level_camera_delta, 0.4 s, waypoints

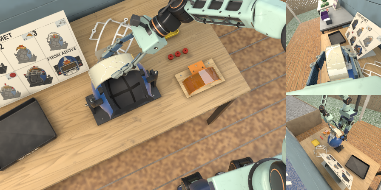R -97 887 396, -74 57 -35, -42 1 91, 66. Base. Camera 1976, 0 95 31, 100 0 0

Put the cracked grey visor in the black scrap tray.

R415468477502511495491 B500500500
